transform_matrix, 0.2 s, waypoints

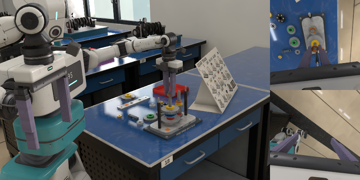R 333 -384 398, 0 0 -100, 0 -100 0, 128. L 407 444 184, 0 0 -100, 88 -47 0, 27. Base. Camera 769 -944 731, -34 88 -34, 94 34 -6
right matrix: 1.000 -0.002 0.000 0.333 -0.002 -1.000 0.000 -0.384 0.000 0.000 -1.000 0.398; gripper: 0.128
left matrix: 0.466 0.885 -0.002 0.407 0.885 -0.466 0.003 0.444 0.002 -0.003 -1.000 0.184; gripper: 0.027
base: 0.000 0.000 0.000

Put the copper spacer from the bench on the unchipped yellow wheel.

right matrix: 1.000 -0.001 0.000 0.333 -0.001 -1.000 0.000 -0.384 0.000 0.000 -1.000 0.398
left matrix: 0.468 0.884 -0.002 0.407 0.884 -0.468 0.001 0.443 0.000 -0.002 -1.000 0.156; gripper: 0.016
